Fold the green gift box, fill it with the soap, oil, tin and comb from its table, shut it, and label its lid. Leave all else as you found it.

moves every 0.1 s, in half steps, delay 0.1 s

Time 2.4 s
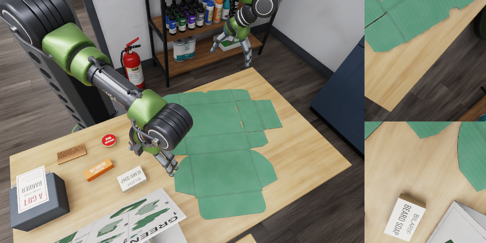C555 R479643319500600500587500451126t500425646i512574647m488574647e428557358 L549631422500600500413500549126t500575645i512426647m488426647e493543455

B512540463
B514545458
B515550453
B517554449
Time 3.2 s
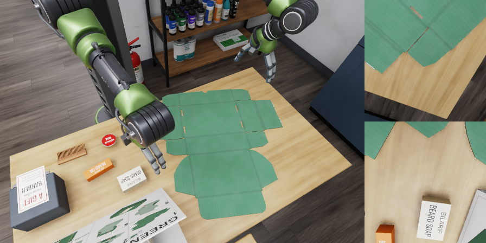C555 R472643325500600500569500428126t500425646i512574647m488574647e434557375 L569631404500600500431500572126t500575645i512426647m488426647e523543451

B522567437
B522567436
B522566437
B521566438
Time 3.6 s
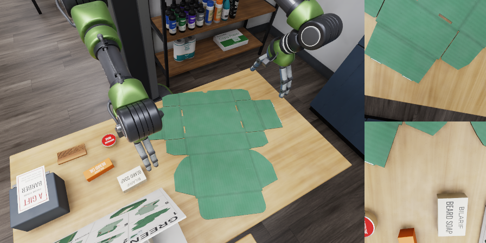C555 R469643329500600500554500416126t500425646i512574647m488574647e440557386 L579631388500600500446500584126t500575645i512426647m488426647e543543443

B521564439
B520561441
B519558445
B517555448
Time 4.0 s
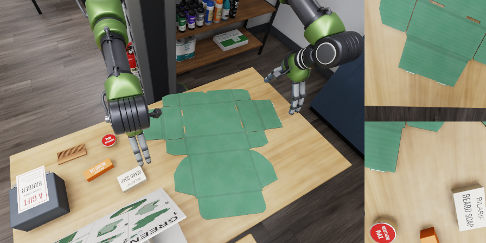C555 R466643334500600500537500407126t500425646i512574647m488574647e449557395 L585631372500600500463500593126t500575645i512426647m488426647e560543432

B516551452
B514546457
B512540462
B511534467
